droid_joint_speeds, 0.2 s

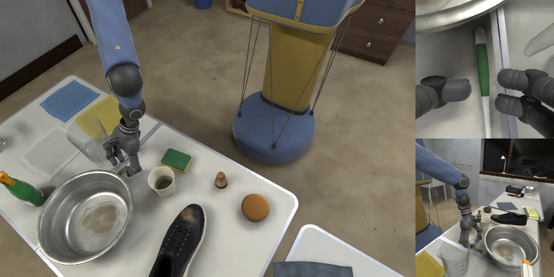R joints 97 25 -126 87 -55 -19 -111, 950 -215 32, 42 -18 -89, -15 -98 13, 25, tips 0 -26 158, 15 22 160, -15 22 160. Torso joints 632. Camera 1101 328 799, -44 -37 -82, -57 82 -7

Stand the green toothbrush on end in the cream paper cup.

[-0.01, -0.01, -0.01, -0.02, 0.01, -0.04, 0.01, 0.86, 0.000, 0.010, -0.003, 0.000, 0.000, 0.000, 0.000, 0.000, 0.000, 0.000]
